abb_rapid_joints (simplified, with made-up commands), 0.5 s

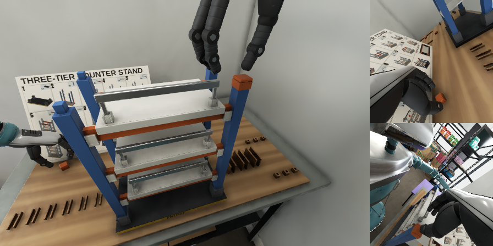R joints 153 48 -98 97 -31 82 150, 385 -145 1218, -2 2 -100, 3 100 2, 35, tips 15 21 125, 21 71 125, 4 71 125. L joints 93 50 -82 70 112 -64 -52, 613 286 877, 0 0 -100, -43 90 0, 38, tips 15 -20 124, 22 -73 125, 4 -73 125. Torso joints 214. Base. Head -16 38. Camera 191 -24 1280, 76 -22 -61, -27 -96 0
T_ROB_R: MoveAbsJ [152.5,47.9,-98.1,97.1,-30.5,81.6,150.2], v10, fine, tool0;
T_ROB_R: g_MoveTo 35.4;
T_ROB_R: Set_thumb [15.1,20.7,124.9];
T_ROB_R: Set_index [20.9,71.2,125.2];
T_ROB_R: Set_middle [4.1,71.1,125.0];
T_ROB_L: MoveAbsJ [93.1,49.8,-81.9,69.7,112.3,-63.9,-51.8], v10, fine, tool0;
T_ROB_L: g_MoveTo 37.7;
T_ROB_L: Set_thumb [15.3,-20.3,124.4];
T_ROB_L: Set_index [21.5,-72.8,125.0];
T_ROB_L: Set_middle [4.5,-73.2,125.2];
Set_torso [213.6];
Set_base [0.0,0.0,0.0];
Set_head [-15.9,37.9];

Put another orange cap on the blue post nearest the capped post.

T_ROB_R: MoveAbsJ [152.7,46.6,-97.3,93.4,-29.8,83.5,149.5], v30, fine, tool0;
T_ROB_R: g_MoveTo 37.5;
T_ROB_R: Set_thumb [15.2,20.4,123.9];
T_ROB_R: Set_index [20.9,73.2,125.2];
T_ROB_R: Set_middle [4.1,73.1,125.0];
T_ROB_L: MoveAbsJ [93.0,49.7,-82.0,69.6,112.3,-63.8,-51.9], v10, fine, tool0;
T_ROB_L: g_MoveTo 37.9;
T_ROB_L: Set_thumb [15.4,-20.5,124.4];
T_ROB_L: Set_middle [4.5,-73.3,125.2];
Set_base [-0.2,-0.1,0.0];
